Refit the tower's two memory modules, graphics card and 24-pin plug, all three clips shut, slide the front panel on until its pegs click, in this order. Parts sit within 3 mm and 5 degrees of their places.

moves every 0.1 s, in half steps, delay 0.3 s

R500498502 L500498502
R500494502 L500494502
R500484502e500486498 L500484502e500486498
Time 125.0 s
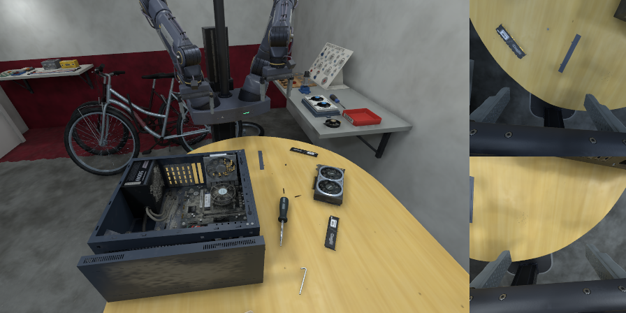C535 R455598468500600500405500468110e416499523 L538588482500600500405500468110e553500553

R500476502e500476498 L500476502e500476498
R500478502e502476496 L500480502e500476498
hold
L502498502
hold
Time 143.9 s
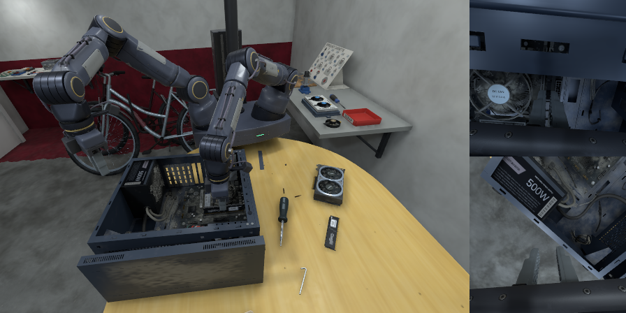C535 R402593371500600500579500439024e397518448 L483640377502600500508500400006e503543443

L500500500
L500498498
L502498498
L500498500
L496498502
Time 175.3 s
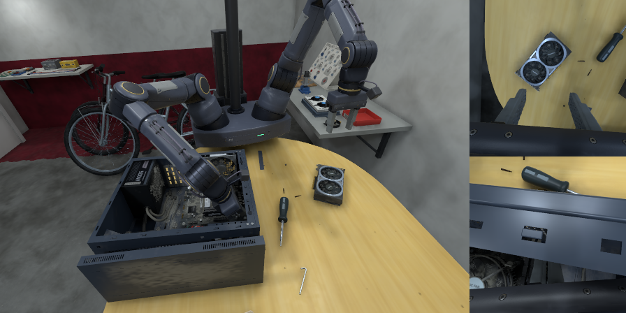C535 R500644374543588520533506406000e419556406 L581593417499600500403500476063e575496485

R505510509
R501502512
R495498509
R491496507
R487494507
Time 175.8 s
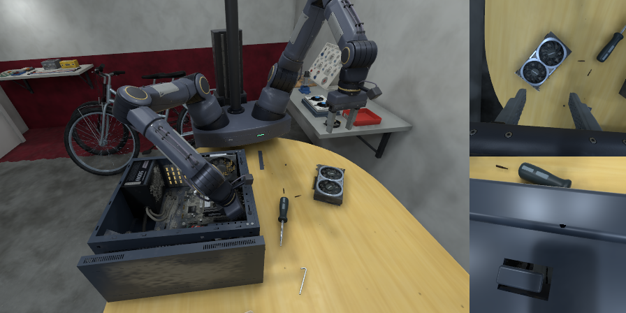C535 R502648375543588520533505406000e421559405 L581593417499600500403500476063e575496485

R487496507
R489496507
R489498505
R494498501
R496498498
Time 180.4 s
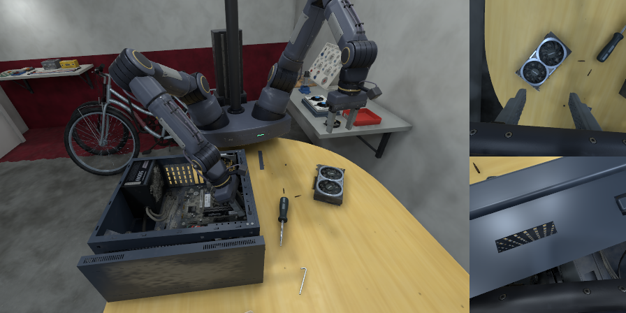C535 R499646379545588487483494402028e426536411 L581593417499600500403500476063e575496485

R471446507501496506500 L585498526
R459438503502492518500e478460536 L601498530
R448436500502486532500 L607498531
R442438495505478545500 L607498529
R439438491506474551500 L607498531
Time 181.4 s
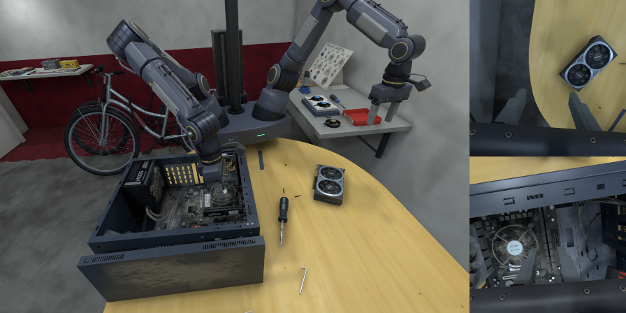C535 R481622378510599497504497400028e426520422 L622593427499600500403499476063e584500487

R575468527500540500540 L543498513498500498500
R597484532500550500540 L521498507
R601492534500550500540
R604496537500552500540e571506482
R604496537500554500537
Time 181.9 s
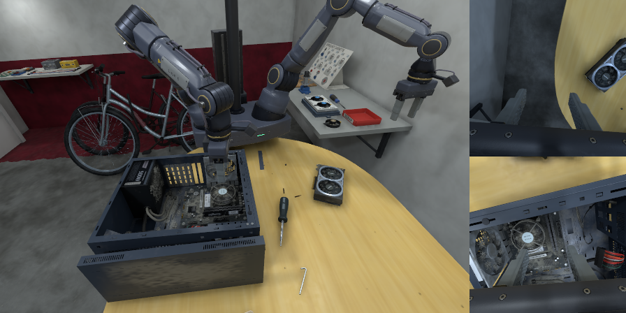C535 R487606381500600500490500400064e433513427 L643592433499600500403499476063e591505484

R605494535500554500500
R605496535500554500500
R601506534500554498500
R599518534498554498500
R595536533498554500500
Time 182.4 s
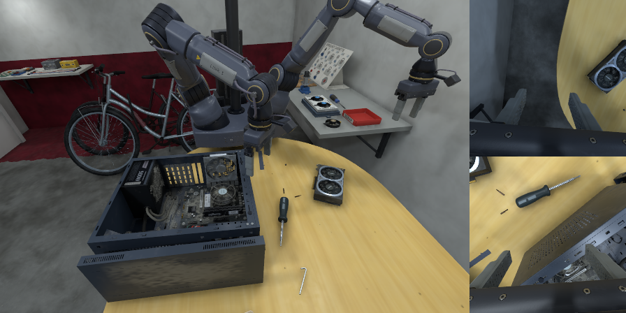C535 R515604390499600500445499416110e452513423 L644593433500600500403500476063e591505484

R587550531500552500500
R585558530500554498500
R587558531498554498500e586546504
R587558529498552498500
R585560528500552498500
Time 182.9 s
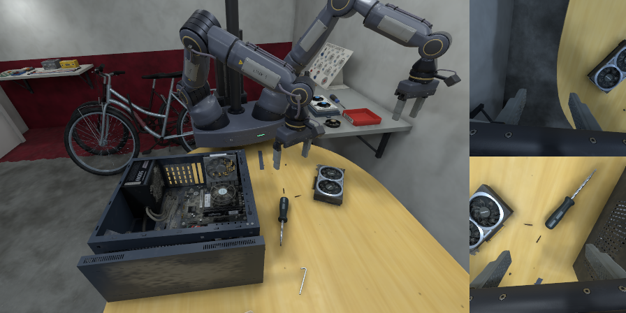C535 R542611398499600500412499453110e476519424 L644593433500600500403500476063e591505484

R583560528500552498500
R585558530498552500500
R583556530498552500500
R577554527498548498500
R558540519498536498500
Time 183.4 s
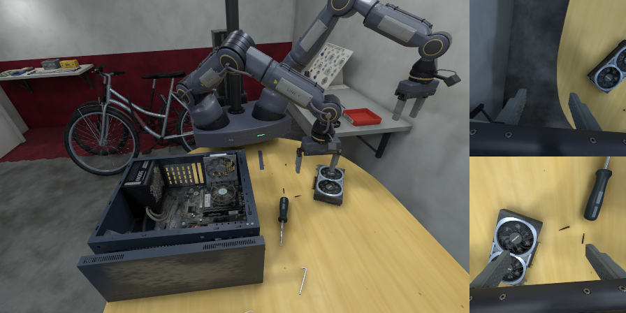C535 R563626405499600500400499495110e500533427 L644593433500600500403500476063e591505484

R535522512500522498500
R515508506500512498500
hold
R498498500
hold
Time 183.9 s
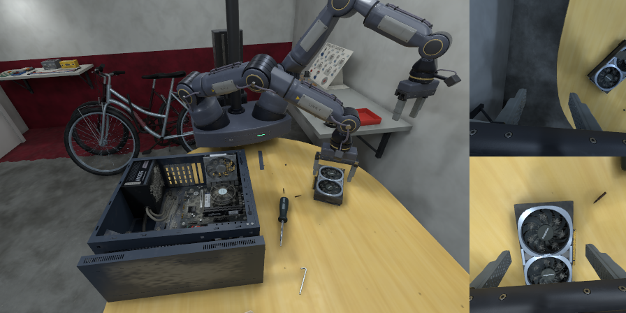C535 R584640412499600500407499537110e516549435 L644593433500600500403500476063e591505484

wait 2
R496498502 L496498502
R494498499
L496496500
hold
R498498502
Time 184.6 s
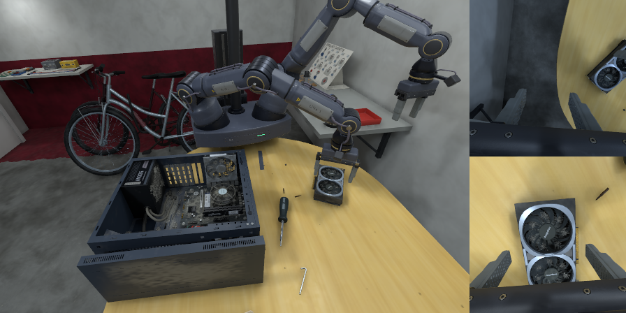C535 R584641412500600500408500538110e516550435 L644593433500600500403500476063e591505484

hold
R498502502
R498510502
R498524502
R496540502
R496546502
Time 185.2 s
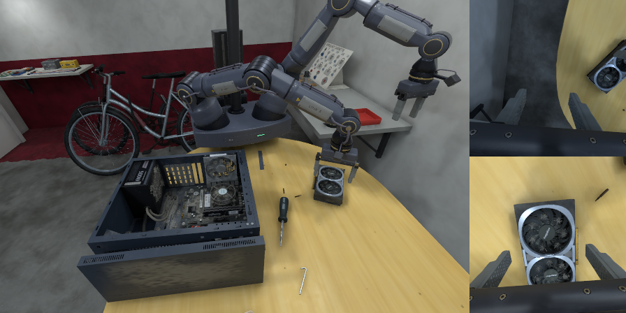C535 R584641411500600500408500538110e516549435 L644592433500600500403500476063e591505484

R496540500500498498500
R498530500
R498520502
R498510502
R498502502
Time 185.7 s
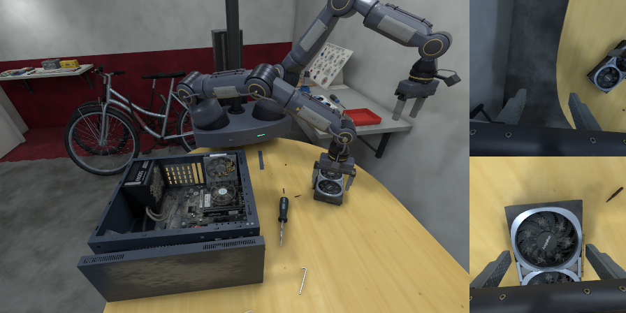C535 R583651411500600500407500538110e518555434 L644592433500600500403500476063e591505484

hold
hold
R498496502500500500460
R498496502500500500460
R498498502500500500460
hold
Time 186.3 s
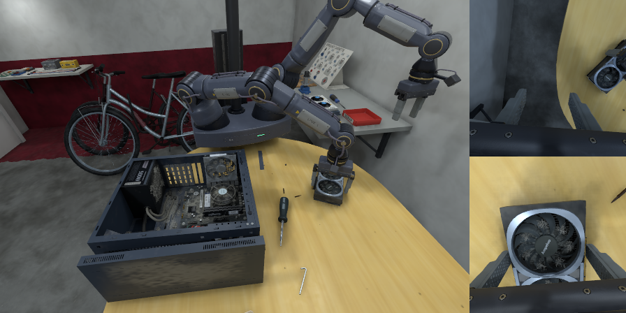C535 R583654411500600500407500538110e518557434 L644592433500600500403500476063e591505484

hold
R498498500500500500460
R498498500500500500490
R498498502498500500490
R498492502500502500490
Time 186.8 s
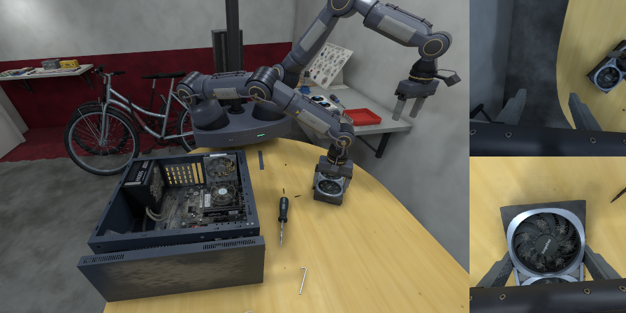C535 R583654411500600500407500538095e518557434 L644592433500600500403500476063e591505484

R498480502
R496458500498500498500 L488496501502500502500
R492434499501498494500 L474492495502500504500
R478418495503496488500e454428476 L452486484503504510500
R461414491505494478500e426408461 L423478473506506519500
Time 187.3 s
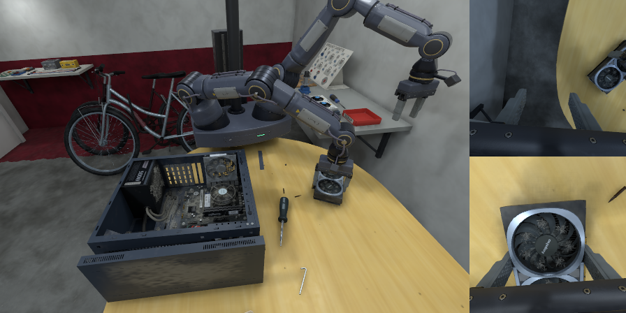C535 R583652411500600500408500538095e518557434 L644593433500600500403500476063e591505484

R445414485504494470500e401400456 L402472464507508523500
R437416484504492466500 L394470461507508525500
R435416486504492464500 L392470461507508527500
R433416486504492464500 L390468461507508529500
R433418484504492464500 L392468463507508527500
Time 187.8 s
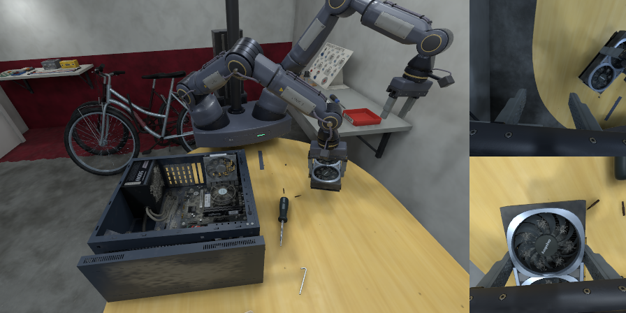C535 R576634409515599501407513535095e503535428 L629589428488599504403489479063e589504483

R435418484503492462500 L392468463507508527500
R434416482503492462500 L390468461507508529500
R433418484502492464500 L394468461505506529500
R435418484500492464500 L394470461503506529500
R439420485500494464500e368520492 L392468461503506529500
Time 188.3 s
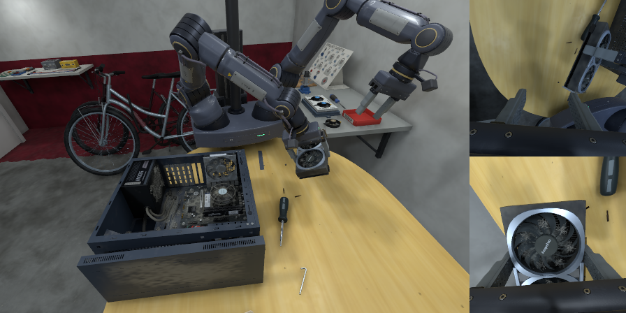C535 R557610405549587506416546527095e468519420 L598580416462592513408464485063e586505477

R449434488502494470500 L394468463505506527500
R465452490500496480500 L394470463505506527500
R482474496501498488500 L405482470503506525500
R494486499 L417500484500504518500
L434514496501502512500
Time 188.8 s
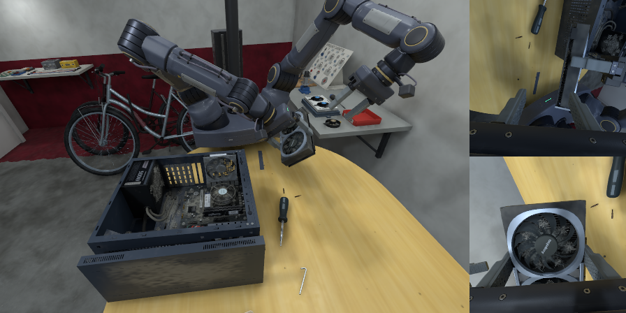C535 R542592401572569510431569522095e433520419 L569572405441579520419443488063e584507469

L457520505
L479516506
L493506505
L498500504
hold
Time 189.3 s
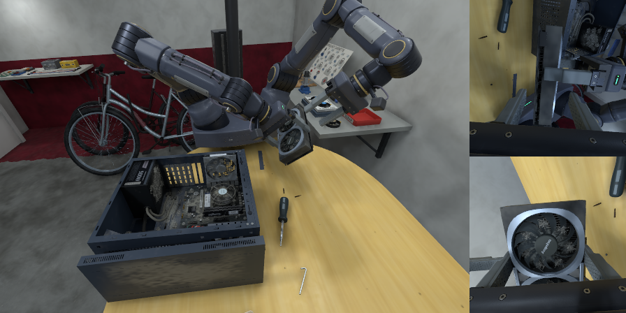C535 R541590400574567510433571522095e429522419 L552574402433571523426434489063e581509464

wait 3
R502496504 L502500502
hold
hold
L500498504
hold
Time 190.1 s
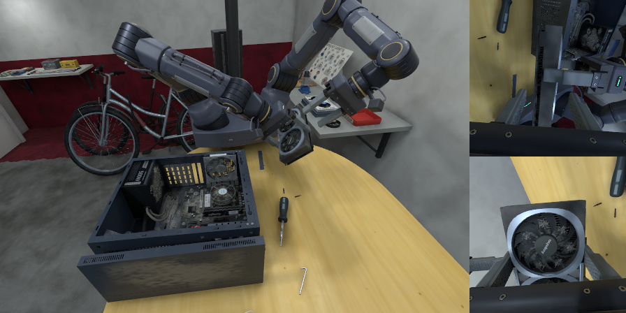C535 R541590400574567510433571522095e429522419 L552574402433571523426433489063e581509464

hold
L496504503
L491510505
L485516506
L479522508
L477524507
L479522508500502500500
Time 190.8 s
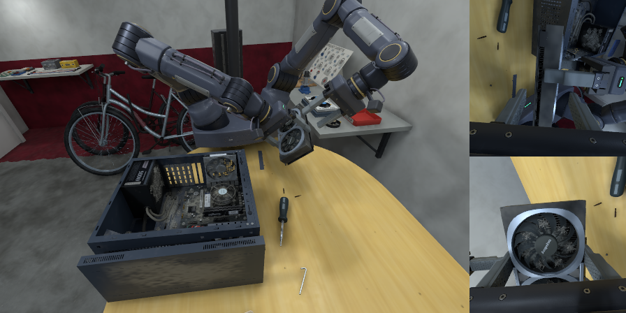C535 R541590400574567510433571522095e429522419 L551575403433571523426433489063e581509464

L481520508
L483516508
L485512508
L491506505
hold
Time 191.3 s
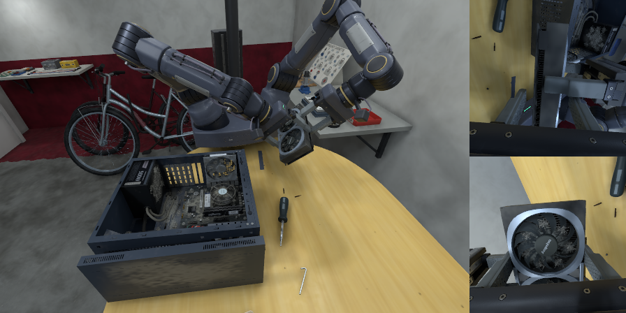C535 R541590400574567510433571522095e429522419 L547581404433571523426433490063e580509463

hold
L500498502500500500460
L500498504500500500460
L498500504500500500460
hold
L500498502500500500460
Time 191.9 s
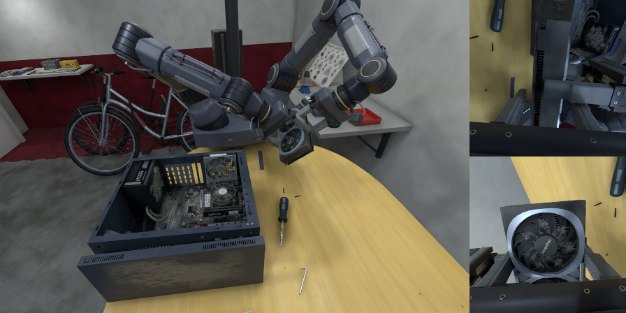C535 R541590400574567510433571522095e429522419 L544583405433571523426433490063e580509463

L498496502500500500461
R500500502500500500515
hold
R500500502500500500500 L500498502
hold
hold
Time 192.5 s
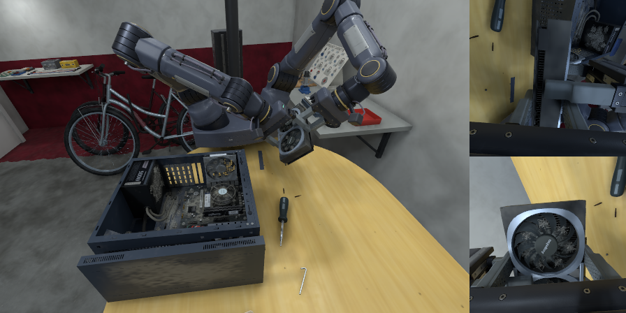C535 R541590400574566510433571522095e429522419 L544583405433571523426434490040e580509463

hold
R498498504
R490490501
R480482500
R464468496
R454460497
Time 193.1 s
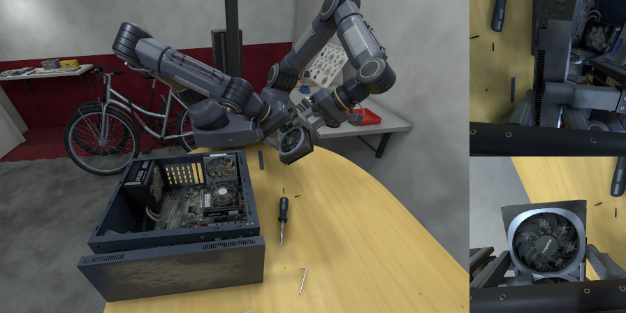C535 R541590400574566511433571522110e429522419 L544584405434571523426434490040e580509463

R458462497
R474476501
R488488501
hold
hold
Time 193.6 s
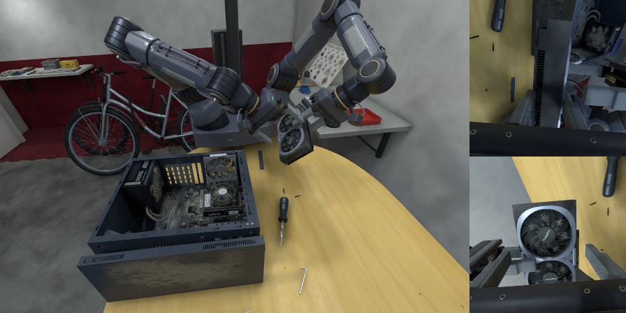C535 R532582399574566510433571522110e422518425 L544584405434571523426434490040e580509463

R500498502
hold
hold
L500494502
hold
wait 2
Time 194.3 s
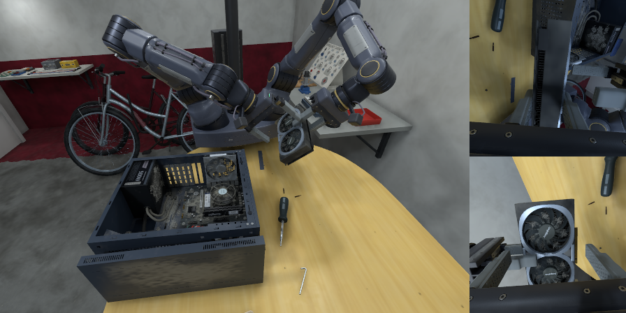C535 R531581399574566511433571522110e420518426 L544584405434571523426434490040e580509463

R486500498500500502460
R468502494499500506460 L498496502
R441504489497500510460 L486496500498500498500
R419508486496498516500 L468498496497498494500
R401510482496498518460e467488536 L439498489495498487500
R398510480498500520470e470490535 L417498484494498481500
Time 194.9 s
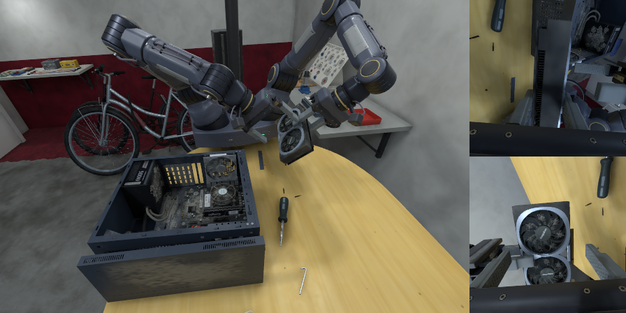C535 R528581398573568510432570522110e419517428 L544583405434571523426434490040e580509463

R394510477498500520500 L404498480493500477500
R396510479496498520500 L402498480493498477500e431488486
R394510479495498522500 L398498478493498477500
R396510479497498522500 L400498480493498477500
R394510477497500522500 L398498480491498475500
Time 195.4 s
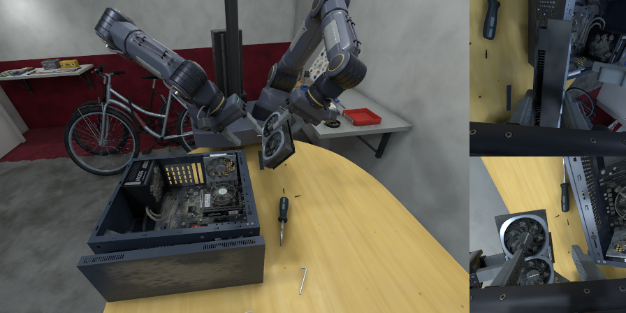C535 R503584393561579509422559520070e411514438 L527584402445581519417445492040e570506462

R394510477496500520500 L398498480491496475500
R396510479496498520500e488498519 L398496480493498477500
R398508480498498520500e488502513 L402498478493498477500
R394508479497500522500e491502509 L400498478491498477500
R394508479495500522500 L398496480491496477500
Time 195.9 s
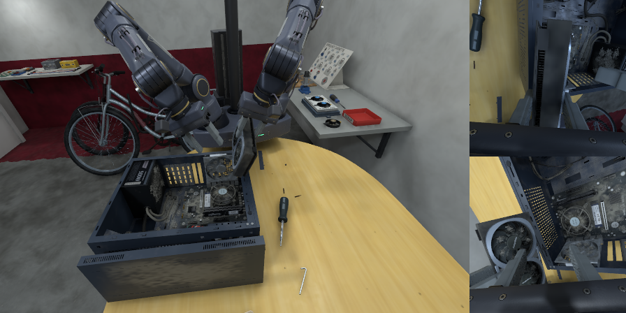C535 R474587387546589506412544518063e408510447 L500585396465593512406466493040e549505458

R396508479495498522500 L400496480491496477500
R396508479497498522500 L402498480491498477500
R394508479498498520500 L415508484490498479500
R394508479496500520500 L433524490492498485500
R396508479495500522500e485514494 L460548499495500491500
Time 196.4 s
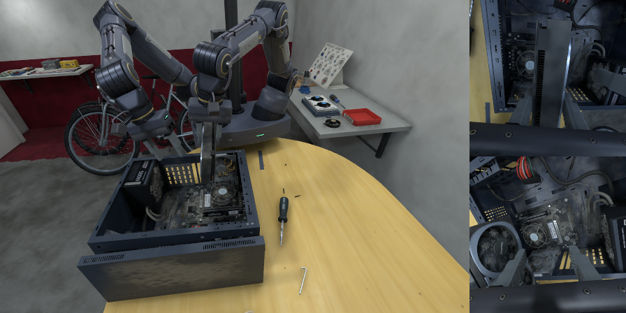C535 R446589381529596504405528516063e406510450 L473585390487599505401487492040e522515453

R400506480497498522500 L483564506
R402506480498498520500 L497558508
R410506481496500518500 L501536506
R433504488496500514500 L502514504
R457502493499500510500
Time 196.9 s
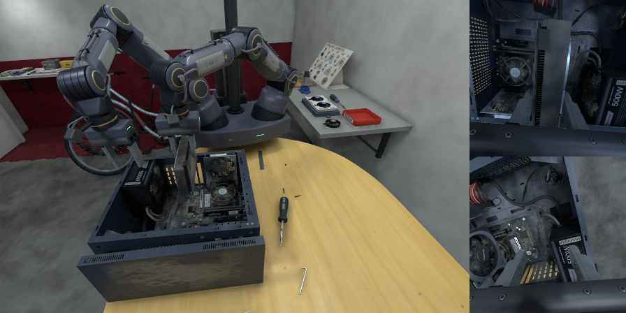C535 R421591375513599502402512514063e403512449 L457594387500600500400500491040e505529450

R482498498
hold
hold
hold
hold
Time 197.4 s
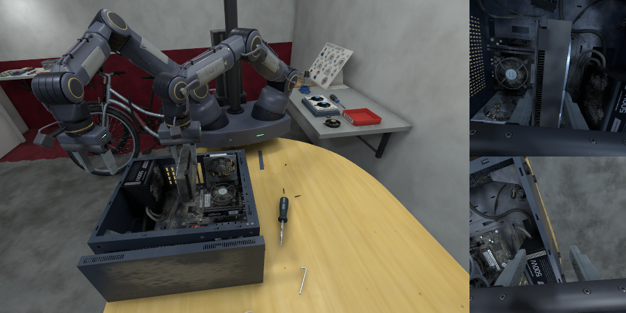C535 R402593371500600501401500514063e402515447 L457601388499600500400499491040e505529450

L503496504
R503498504
hold
hold
hold
L502506502
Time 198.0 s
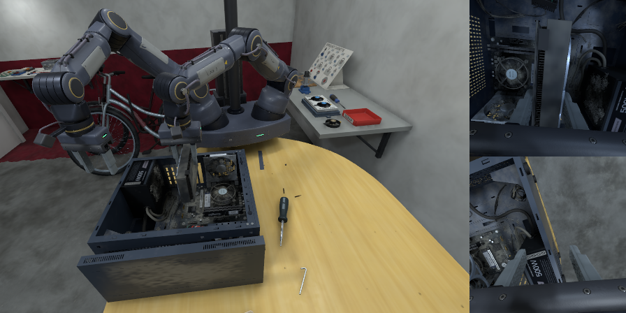C535 R402593371500600501401500514063e402514447 L457601388499600500400499491040e505529450

L503520504
L503542506
L503558508500500498500
L503568512
L502566516
L499552524504500500500
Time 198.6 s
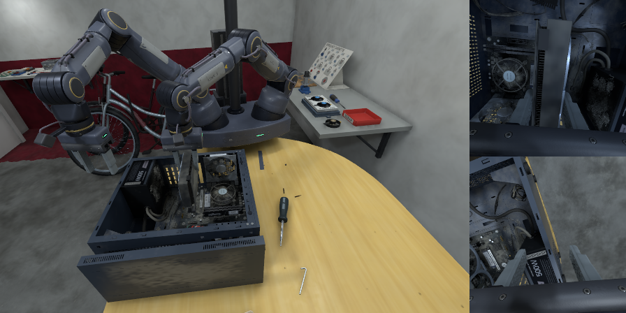C535 R402593372500600501401500514063e402514447 L457608389499600500400499491040e505530449

L496534530506500501500
R502496502 L499518528
L499506522502500500500
L501504512
L501510506
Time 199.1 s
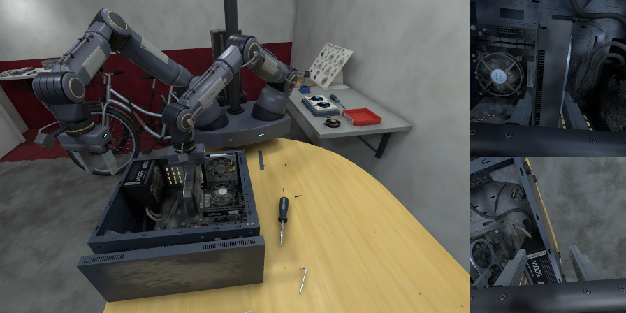C535 R402593371500600501401500514063e402514448 L457623393500600503400500491040e503534448

L502510502
L502506502
L504502502
L506500503
L510500503
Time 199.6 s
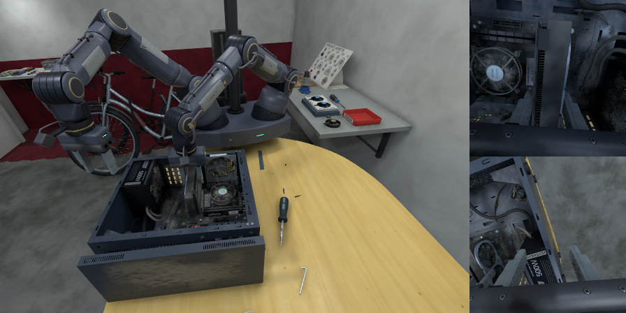C535 R402593371500600501401500514063e402514447 L457627395500600504400500491040e502534448

L510500503
L506496501
L502496498
L500496496
hold
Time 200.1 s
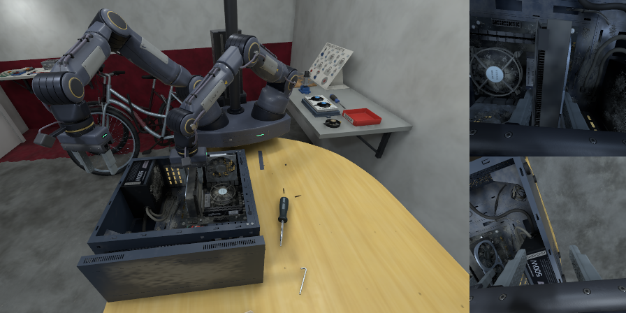C535 R402593371500600501401500514063e402514447 L457627396498600503400499492040e503533448

L500498502496500500500
L502500504494500499500
L502500504494500499500
L501500506496500500500
L502502504496500500500
